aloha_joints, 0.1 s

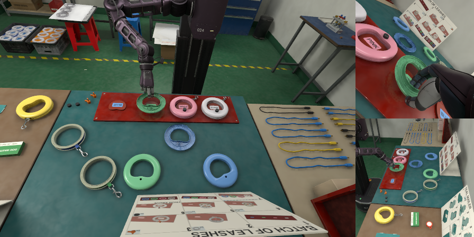R joints 63 83 -90 124 37 -44 59, 424 -296 57, 3 0 -100, 100 9 3, 23, tips 13 20 104, 20 55 105, 5 57 105, -9 36 47, -18 35 43. Torso joints 648. Base. Camera 1063 -255 648, -63 11 -77, 6 99 10
[1.106, 1.442, -1.565, 2.159, 0.653, -0.775, 1.023, 0.28, 0.013, 0.020, 0.104, 0.020, 0.055, 0.105, 0.005, 0.057, 0.105, -0.009, 0.036, 0.047, -0.018, 0.035, 0.043, 0.648, 0.000, 0.000, 0.000]

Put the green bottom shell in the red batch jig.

[1.079, 1.433, -1.573, 2.145, 0.610, -0.758, 1.055, 0.10, 0.013, 0.031, 0.101, 0.019, 0.050, 0.103, 0.005, 0.052, 0.103, -0.009, 0.035, 0.048, -0.018, 0.035, 0.043, 0.648, 0.000, 0.000, 0.000]
